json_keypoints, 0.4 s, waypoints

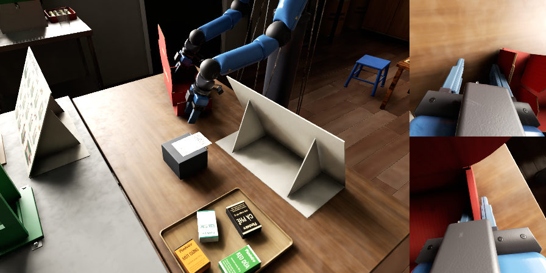R 431 -233 30, 48 -25 -84, -37 -93 6, 15. L 573 122 35, 25 -26 -93, -35 -92 16, 53. Base. Camera 1075 909 676, -46 -63 -63, -81 59 0
{"right": {"points": [373.7, -202.9, 131.3, 437.5, -216.2, 29.0, 424.5, -248.9, 31.2]}, "left": {"points": [542.6, 152.7, 147.4, 559.7, 88.1, 41.2, 585.4, 155.7, 29.5]}, "base": [0.0, 0.0, 0.000]}

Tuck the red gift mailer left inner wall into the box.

{"right": {"points": [372.4, -203.5, 121.2, 433.8, -222.1, 18.8, 423.0, -248.9, 21.3]}, "left": {"points": [526.7, 141.8, 167.1, 545.6, 51.8, 81.7, 569.8, 114.6, 52.5]}, "base": [-0.1, -0.2, 0.000]}
